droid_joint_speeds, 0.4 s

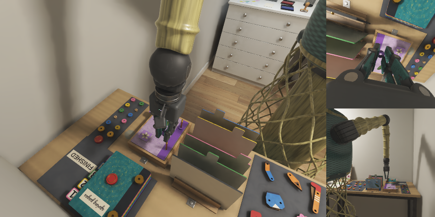R joints 120 -6 13 105 -31 -18 7, 683 -62 941, 0 -1 -100, 56 -83 1, 15. Torso joints 845. Base. Camera 834 220 1375, -31 -62 -72, -91 42 3

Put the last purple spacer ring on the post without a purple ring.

[0.01, -0.02, 0.01, 0.01, 0.01, 0.00, 0.02, 0.90, 0.000, 0.000, 0.000, 0.000]
